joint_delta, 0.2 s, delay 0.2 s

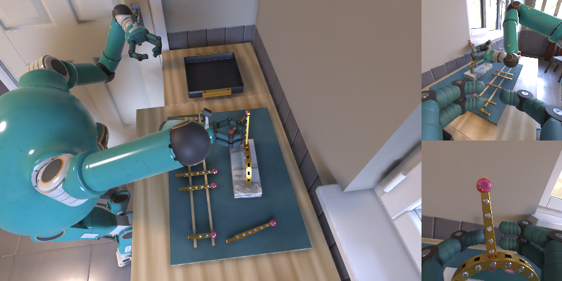R joints 136 54 -127 130 21 -113 -148, 577 -238 181, 89 -46 1, -44 -85 30, 18, tips 0 -18 130, 12 17 130, -12 17 130. L joints 51 43 25 121 -67 87 -115, 422 162 250, 13 -97 -22, -99 -12 -4, 18, tips 0 18 130, 12 -17 130, -12 -17 130. Torso joints 397. Base. Camera 264 -666 853, 24 53 -81, 90 -44 -2

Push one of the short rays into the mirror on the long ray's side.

R552634568608589587497501t500500500i500500500m500500500 L501500499500499500501499t500500500i500501500m500501500
